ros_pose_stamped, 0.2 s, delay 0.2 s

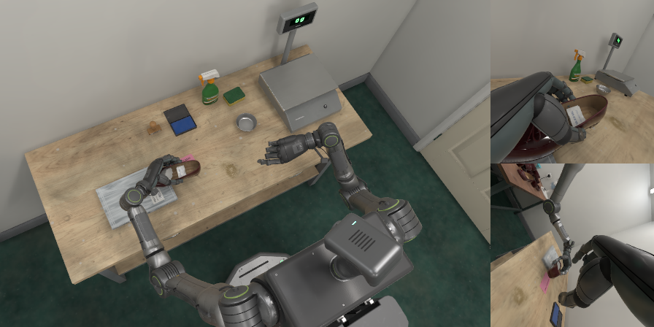R 525 -117 267, 50 45 -74, -24 89 38, 49, tips 17 9 148, 18 101 149, 8 52 88, -12 48 78, -25 47 71. L 688 197 106, -14 -79 -60, -92 33 -21, 60, tips 18 -10 148, 25 -91 149, 5 -86 149, -15 -84 144, -33 -86 130. Camera 109 370 1584, 30 -27 -91, -48 -87 10
right_pose: {position: {x: 0.5249, y: -0.1174, z: 0.2674}, orientation: {x: -0.063, y: 0.931, z: 0.222, w: 0.282}}
right_gripper: {position: 0.0494}
right_thumb: {thumb_x: 0.0175, thumb_y: 0.0095, thumb_z: 0.1482}
right_index: {index_x: 0.0182, index_y: 0.1014, index_z: 0.1488}
right_middle: {middle_x: 0.0078, middle_y: 0.0520, middle_z: 0.0878}
right_ring: {ring_x: -0.0116, ring_y: 0.0481, ring_z: 0.0784}
right_little: {little_x: -0.0250, little_y: 0.0470, little_z: 0.0707}
left_pose: {position: {x: 0.6878, y: 0.1967, z: 0.1057}, orientation: {x: 0.477, y: -0.756, z: 0.330, w: 0.303}}
left_gripper: {position: 0.0602}
left_thumb: {thumb_x: 0.0180, thumb_y: -0.0104, thumb_z: 0.1480}
left_index: {index_x: 0.0251, index_y: -0.0911, index_z: 0.1490}
left_middle: {middle_x: 0.0048, middle_y: -0.0857, middle_z: 0.1494}
left_ring: {ring_x: -0.0146, ring_y: -0.0835, ring_z: 0.1444}
left_little: {little_x: -0.0330, little_y: -0.0861, little_z: 0.1301}

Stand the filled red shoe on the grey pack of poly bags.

right_pose: {position: {x: 0.5249, y: -0.1170, z: 0.2674}, orientation: {x: -0.063, y: 0.931, z: 0.221, w: 0.282}}
right_thumb: {thumb_x: 0.0174, thumb_y: 0.0101, thumb_z: 0.1476}
right_middle: {middle_x: 0.0078, middle_y: 0.0520, middle_z: 0.0879}
right_ring: {ring_x: -0.0117, ring_y: 0.0480, ring_z: 0.0776}
right_little: {little_x: -0.0251, little_y: 0.0470, little_z: 0.0702}
left_pose: {position: {x: 0.7000, y: 0.3085, z: 0.1055}, orientation: {x: 0.474, y: -0.758, z: 0.328, w: 0.305}}
left_gripper: {position: 0.0453}
left_thumb: {thumb_x: 0.0188, thumb_y: -0.0295, thumb_z: 0.1463}
left_index: {index_x: 0.0248, index_y: -0.0832, index_z: 0.1481}
left_middle: {middle_x: 0.0047, middle_y: -0.0760, middle_z: 0.1469}
left_ring: {ring_x: -0.0146, ring_y: -0.0813, ring_z: 0.1439}
left_little: {little_x: -0.0329, little_y: -0.0861, little_z: 0.1300}
